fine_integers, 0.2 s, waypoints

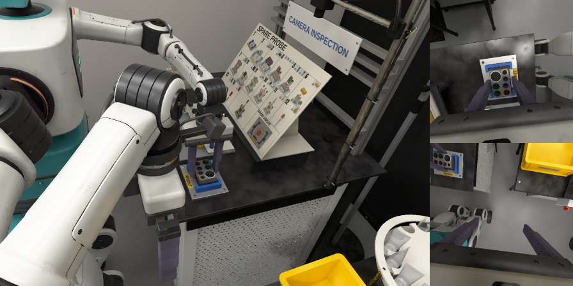R 230 -349 224, 0 0 -100, 0 -100 0, 128. L 424 -59 44, 0 0 -100, -100 1 0, 59. Base. Camera 179 -633 653, 33 70 -63, 93 -35 9
23019,-34946,22408,-31397,-2,-8,12800,42380,-5904,4436,-22109,22297,-3,5923,0,0,0

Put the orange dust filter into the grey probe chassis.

23006,-34959,22395,-31396,0,-7,12800,42522,-5919,4985,-22120,22305,-32,6523,0,-6,1
